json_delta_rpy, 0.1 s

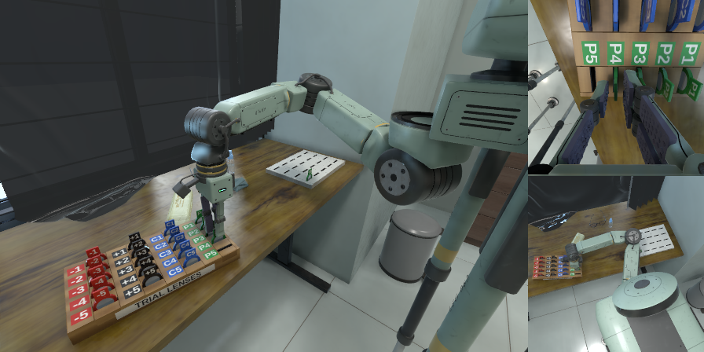R 589 183 76, 0 0 -100, 95 -32 0, 18. Base. Camera 237 523 451, 49 -75 -44, -83 -55 2

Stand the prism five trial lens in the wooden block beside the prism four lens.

{"arm": {"position": {"x": -0.3, "y": -2.0, "z": 5.0}}}
